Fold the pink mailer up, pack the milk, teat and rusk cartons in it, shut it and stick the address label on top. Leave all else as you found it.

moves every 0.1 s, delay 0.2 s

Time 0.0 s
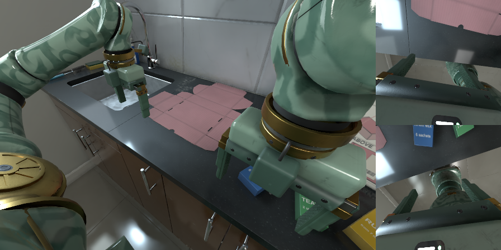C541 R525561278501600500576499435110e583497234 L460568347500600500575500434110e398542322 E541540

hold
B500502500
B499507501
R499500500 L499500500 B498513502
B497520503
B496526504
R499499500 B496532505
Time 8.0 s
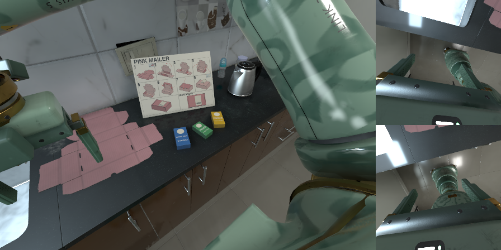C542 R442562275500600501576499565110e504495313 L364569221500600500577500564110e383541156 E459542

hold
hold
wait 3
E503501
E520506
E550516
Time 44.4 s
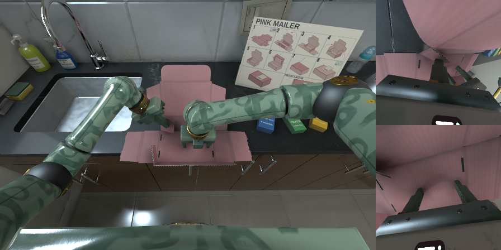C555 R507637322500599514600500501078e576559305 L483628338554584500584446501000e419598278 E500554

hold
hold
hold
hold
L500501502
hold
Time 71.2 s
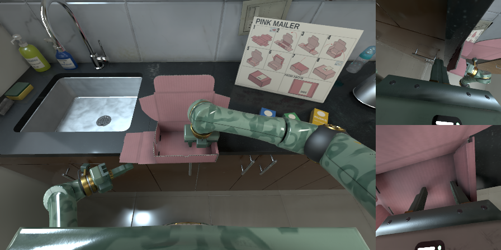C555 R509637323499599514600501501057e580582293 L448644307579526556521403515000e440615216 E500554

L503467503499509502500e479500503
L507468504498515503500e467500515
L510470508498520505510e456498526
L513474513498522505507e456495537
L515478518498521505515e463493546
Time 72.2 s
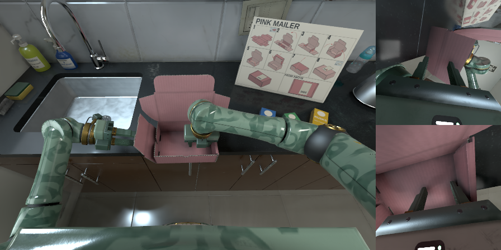C555 R509636323499599514600500501057e580582293 L458620319591540508540409503047e413611242 E500554

L529502505500502501503e520505508
L526500501500500500500
L520498501
L511498501
hold
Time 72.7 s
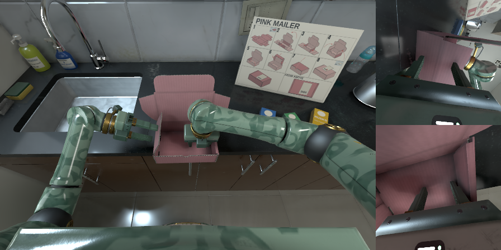C555 R509636323499599514600500501057e580582293 L473620324591542501542409500068e420611253 E500554

hold
hold
L503501500500500506503
L505502500500499513500
L505503500500499517500
L505503499499499519500e497496510
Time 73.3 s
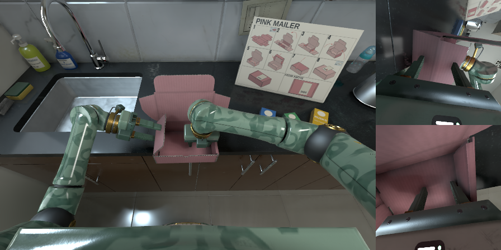C555 R509636323499599514600500501057e580582293 L475620324588548501548412500071e419611254 E500554

L505503499499500519500
L505503500499500519500
L504503501499500519500
L504503501500500519497
L504506501500500519500e502491519
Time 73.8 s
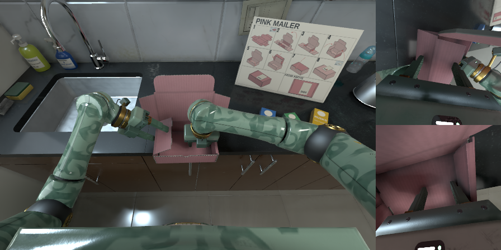C555 R509636323499599514600501501057e580582293 L477621323567574502574433502071e417607261 E500554

L503508501499500519500e505492518
L502509501499500518500
L501510501499500518494
L500511501499500519500
L499512501500500519491
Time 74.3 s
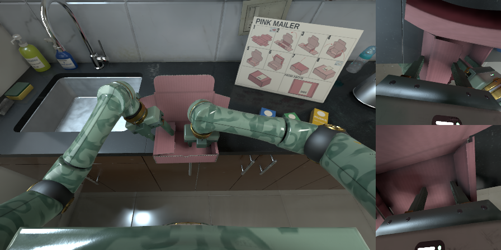C555 R509636323499599514600501501057e580582293 L479624323540591501591460502068e418603269 E500554

L498511501500501518500
L498511500499501517490
L495510500499500518500e503483521
R500509499 L495511500499500517490e501480522
L491509501500500515500e499480520
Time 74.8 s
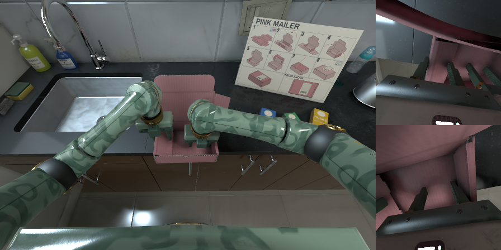C555 R509637323499599514600500501057e580582293 L477630323503600500600497502044e421594283 E500554

L493508500499500512490e500484516
L493506500499500507490e499491508
L494506500499500503490
L493506500499500503490
L492507500499499503490
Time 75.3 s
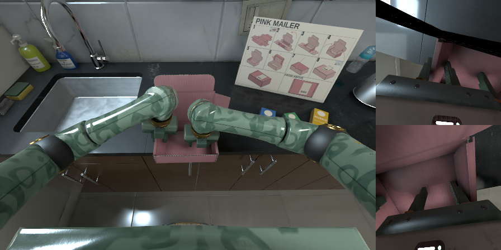C555 R509636323499599514600501501057e580582293 L473632324483599501599517502030e419587289 E500554

L494508499499499499490
L496509499499500495490
L498509500499500492490
L499509500499500491492
L499508499499500495493
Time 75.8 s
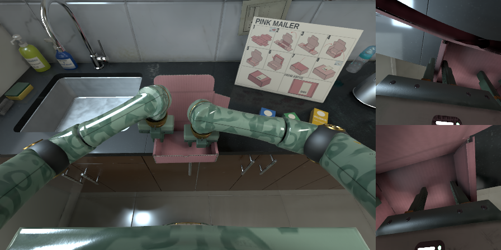C555 R509636323499599515600500501057e580582293 L473632324493600501600507502014e415590285 E500554

L499507499499500500495
hold
hold
L500508502511500500504
L500508505523500500500
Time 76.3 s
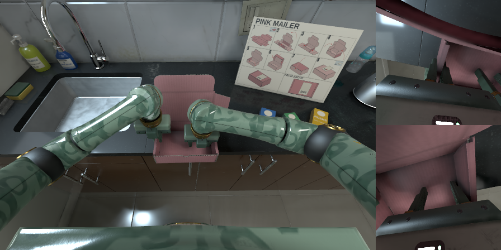C555 R509636323499599515600500501057e580582293 L472632324500600502600500502009e414591283 E500554

L500504507529500500500
L499498507530500501500
L499497506530500501500
L500497506528500500496
L500498504518501500500
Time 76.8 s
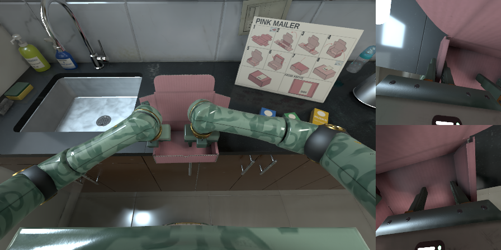C555 R509636323499599514600501501057e580582293 L472633326498590543600501503013e409599271 E500554

L500502502507501500500
L500505501
L500508501
L499510501
L499511502
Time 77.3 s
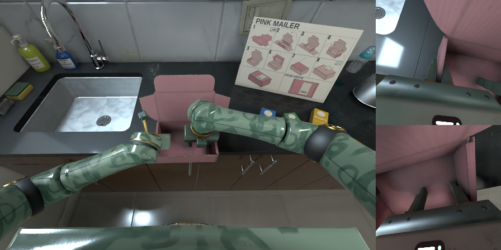C555 R509636323499599514600500501058e580582293 L472633328499579562600500502010e406599267 E500554

L500511502
L499511502
hold
R500506499499499500489 L499508502500499500504
R499490499 L499503502
